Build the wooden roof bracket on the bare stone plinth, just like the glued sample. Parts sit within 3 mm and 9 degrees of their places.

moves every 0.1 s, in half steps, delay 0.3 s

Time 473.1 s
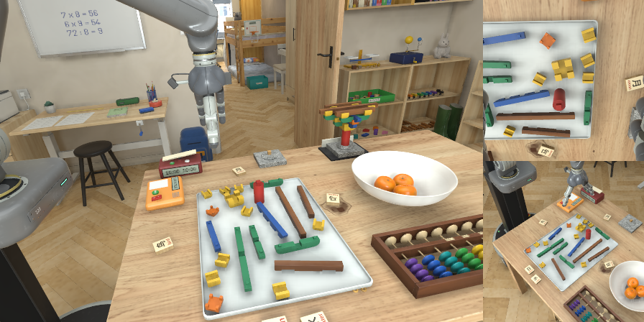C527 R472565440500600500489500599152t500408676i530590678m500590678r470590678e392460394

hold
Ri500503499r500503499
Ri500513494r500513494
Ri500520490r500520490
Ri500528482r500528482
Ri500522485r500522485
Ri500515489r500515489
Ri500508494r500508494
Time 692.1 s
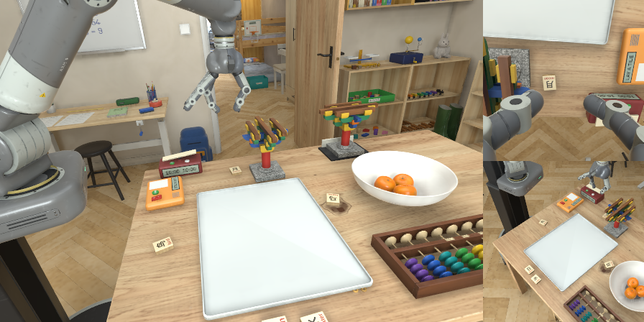C527 R481558471494600499402494481042t500467676i530625657m500532678r470623659e431474390

done
